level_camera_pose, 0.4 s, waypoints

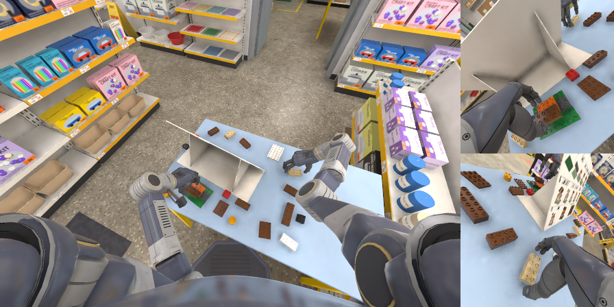R 319 722 385, 0 100 0, -99 0 11, 79, tips 15 0 124, 24 94 126, 6 94 125, -10 41 66, -21 39 60. L -168 666 276, 0 100 -1, -56 0 -83, 43, tips 15 -18 124, 24 -76 125, 7 -75 125, -10 -40 66, -21 -40 59. Base. Head 0 56. Camera 1513, 0 83 56, 100 0 0
R580681346500600500401500511079t500500500i500500500m500500500r500500500l500500500 L458666319500600499444500417043t500500500i500500500m500500500r500500500l500500500 B500500500 E500500

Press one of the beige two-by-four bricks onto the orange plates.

R580683346500600500401501511066t500509500i500494500m500493500 L458666319500600500444500417042r500499499
